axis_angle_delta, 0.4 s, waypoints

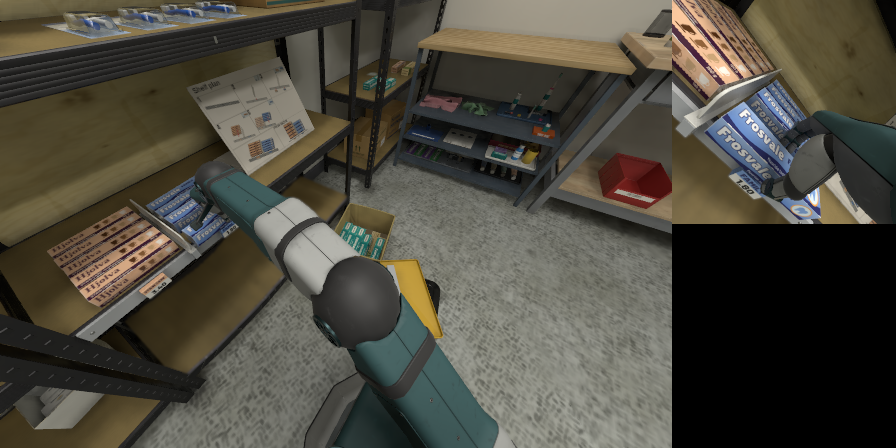R 173 755 668, 17 15 -97, -4 99 15, 54, tips 15 12 124, 21 81 126, 4 81 125. Base. Head 35 49. Camera 4 218 1129, 54 38 -75, 58 -81 0

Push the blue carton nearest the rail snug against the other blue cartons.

position: 0.4 -0.2 1.1; rotation: 0.95 0.15 -0.26 16.0; gripper: 5.4; thumb: 0.0 0.0 0.0; index: 0.0 0.1 0.0; middle: 0.0 0.0 0.0
head: -0.1 0.0
